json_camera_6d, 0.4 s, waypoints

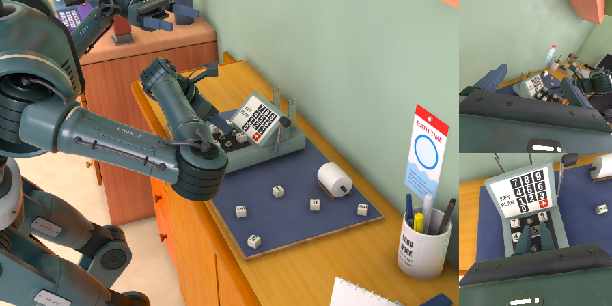R -14 -63 1310, 62 45 64, 44 47 -76, 18. L -115 -322 1393, 88 29 -38, -48 44 -76, 110. Base. Camera 1524, -4 -84 -55
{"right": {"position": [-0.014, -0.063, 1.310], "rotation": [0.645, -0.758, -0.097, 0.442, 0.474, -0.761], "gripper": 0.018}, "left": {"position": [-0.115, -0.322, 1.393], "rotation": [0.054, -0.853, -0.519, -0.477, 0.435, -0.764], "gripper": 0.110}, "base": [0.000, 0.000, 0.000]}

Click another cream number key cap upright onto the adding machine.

{"right": {"position": [-0.020, -0.066, 1.325], "rotation": [0.640, -0.763, -0.087, 0.455, 0.468, -0.757], "gripper": 0.010}, "left": {"position": [-0.115, -0.322, 1.392], "rotation": [0.053, -0.853, -0.519, -0.478, 0.435, -0.763], "gripper": 0.110}, "base": [0.000, 0.000, 0.000]}
